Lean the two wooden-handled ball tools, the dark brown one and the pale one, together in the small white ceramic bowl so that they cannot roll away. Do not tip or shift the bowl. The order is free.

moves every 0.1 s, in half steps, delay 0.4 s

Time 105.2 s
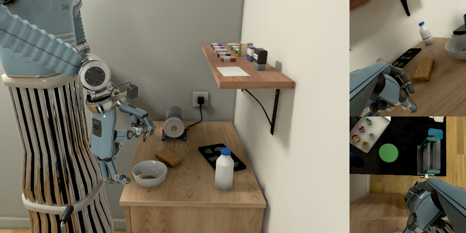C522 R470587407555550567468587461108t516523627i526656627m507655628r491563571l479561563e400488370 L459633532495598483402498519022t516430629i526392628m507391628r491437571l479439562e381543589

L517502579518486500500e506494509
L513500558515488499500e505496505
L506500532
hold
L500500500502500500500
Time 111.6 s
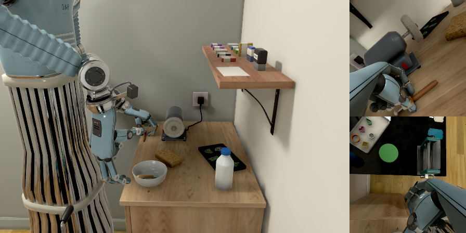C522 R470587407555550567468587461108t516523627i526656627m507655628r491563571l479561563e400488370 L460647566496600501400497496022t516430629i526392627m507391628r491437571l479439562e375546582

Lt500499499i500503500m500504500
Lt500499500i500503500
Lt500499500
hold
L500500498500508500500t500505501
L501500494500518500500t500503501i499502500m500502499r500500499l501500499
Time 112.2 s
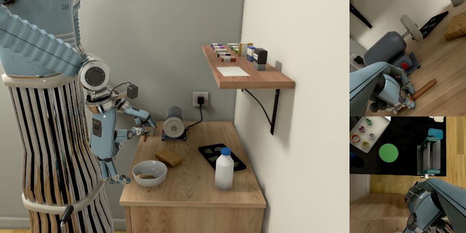C522 R470587407555550567468587461108t516523627i526656627m507655628r491563571l479561563e400488370 L460647566496600501400496496011t516424627i526397627m507397628r491437571l479439562e375546582

L502500492500528500500t501500500i499503499m500503499r500500496l501500496
L502500490500534500500t500496497i499502499m500502499
L502500488500536500500i500505499m500504499r499500496l501500496
L502500488500536500500t500498498i500504500r499500496l501500497
L502500488500534500500i500503500m500503500l501500497
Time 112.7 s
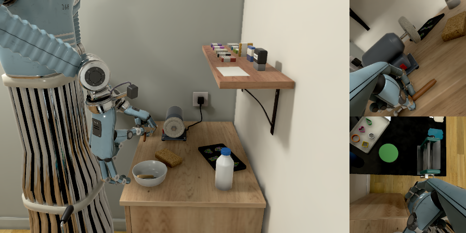C522 R470587407555550567468587461108t516523627i526656627m507655628r491563571l479561563e400488370 L460647565496600502400496502012t516427627i526399627m507399627r491437571l479439562e375546583

L500500490500534500500t500499500m500501500r500500496l500500497
L500500490500536500500t500499500i500501500r500499498l500500499e513506496
L500500490500536500500t500499500r500499500l501500501
L500500488500534500500t500499500r499499502l501500502
L502500488500534500500r499500503l501500503
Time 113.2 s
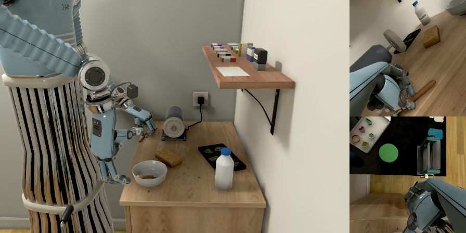C522 R470587407555550567468587461108t516523627i526656627m507655628r491563571l479561563e400488370 L460647562497600503406496535007t516426626i526402627m507403626r491437565l479439557e378546585

L502500488500534500500t501500500r500500503
L502502488500536502500r500500503l501501502
L501502486500536502500m500500501l501501502
L501500486500534500500t500499500r500500502
L501500484500534500500l501500501
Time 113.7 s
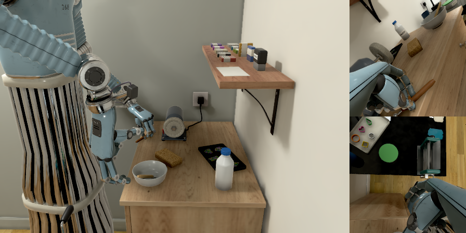C522 R470587407555550567468587461108t516523627i526656627m507655628r491563571l479561563e400488370 L461647559499600504423497564008t516427626i526402627m507403627r490437565l479439557e384546585

L499502484500536502500
L502502482500536502500
L500500480500536500500r500500501l501500501
L501500476500534500500
L499500473500534500500
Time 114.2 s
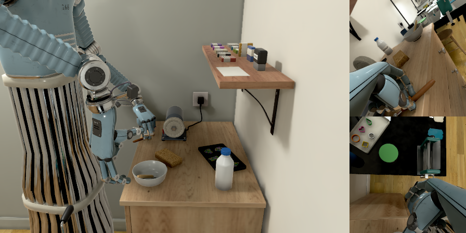C522 R470587407555550567468587461108t516523627i526656627m507655628r491563571l479561563e400488370 L461647555500600504449496586009t516428627i526402627m507402628r491437569l479440560e395546586

L498500467500534500500
L499500463500532502500
L498500467500526502500
L499500475500520500500
L498500487
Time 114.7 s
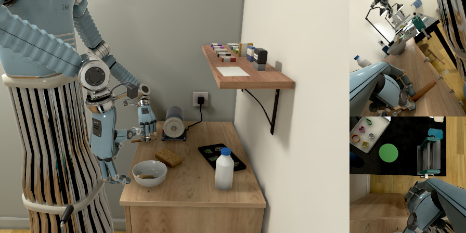C522 R470587407555550567468587461108t516523627i526656627m507655628r491563571l479561563e400488370 L461647549502600504480496598009t516428627i526402627m507402628r491437570l479440561e407547584

hold
L500500500500500500500
hold
hold
hold
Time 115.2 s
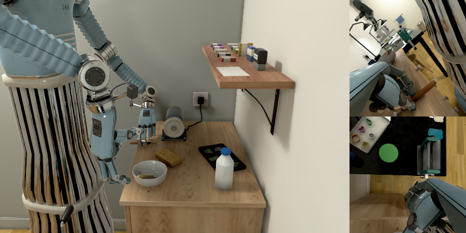C522 R470587407555550567468587461108t516523627i526656627m507655628r491563571l479561563e400488370 L461647542502600503501496600009t516428627i526402627m507402628r491437570l479440561e415547581

hold
hold
hold
hold
hold
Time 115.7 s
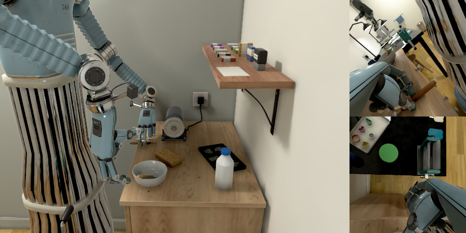C522 R470587407555550567468587461108t516523627i526656627m507655628r491563571l479561563e400488370 L461647542502600504502496600009t516428627i526402627m507402628r491437570l479440561e415547581

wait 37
Lt500499500i499500500
Lt500499500i499500500
Lt500502500i500498500m500498500l500499500
Lt500505500i501496500m500496500l500499500
Lt500505502i501491500m500491500l501500500
Lt500505500i501489500m500489500r500500501l501500501
Li500489500
Lt500498498
